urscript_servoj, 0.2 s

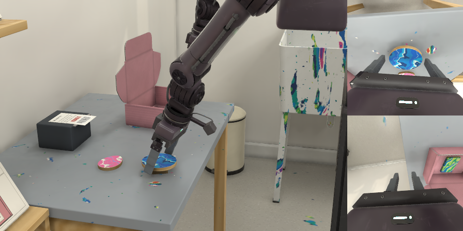R joints 81 56 -101 112 -66 -23 142, 464 -219 126, 26 0 -97, 0 100 0, 35. L joints 67 86 -116 116 -21 -26 98, 370 362 32, 37 -3 -93, 8 100 0, 110. Torso joints 810. Base. Camera -66 1453 576, 32 -88 -34, -94 -34 -2
servoj([1.4141, 0.9789, -1.7568, 1.9631, -1.1437, -0.4097, 2.4836]) # right
rq_move(173) # right
servoj([1.1681, 1.5074, -2.0183, 2.0267, -0.3706, -0.4456, 1.7025]) # left
rq_move(0) # left
set_torso([0.810])
set_base([0.000, 0.000, 0.0000])

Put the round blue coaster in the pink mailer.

servoj([1.4142, 0.9784, -1.7569, 1.9618, -1.1437, -0.4093, 2.4832]) # right
servoj([1.1645, 1.5008, -2.0196, 2.0219, -0.3647, -0.4484, 1.7019]) # left
rq_move(9) # left
set_base([0.000, 0.000, -0.0002])
